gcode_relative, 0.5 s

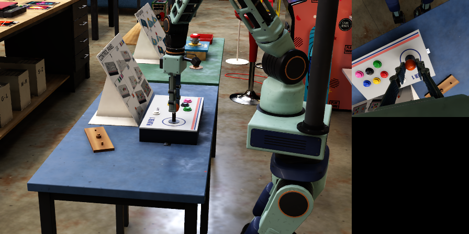R 406 -71 982, 0 0 -100, -6 100 0, 33. Base. Camera -147 1534 1579, 30 -88 -36, -94 -33 2

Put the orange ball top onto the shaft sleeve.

G91 G1 X0.0 Y0.0 Z0.0 A-0.1 B-0.2 C-0.5 S43.1
